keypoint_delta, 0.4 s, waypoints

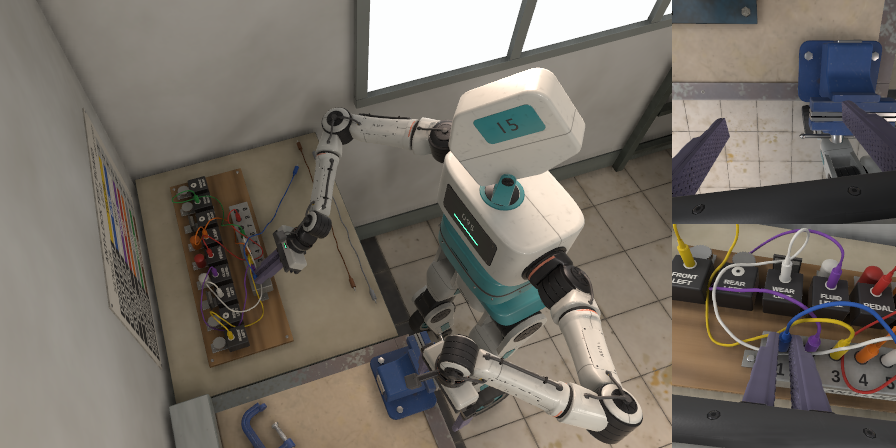R -256 1506 776, -68 70 -23, -31 1 95, 13. L 197 1295 369, 0 100 0, -45 0 89, 128. Base. Camera 1576, -2 85 53, 100 2 0

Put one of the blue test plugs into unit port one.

R500500500505500486495500514 L500500500 B500500500
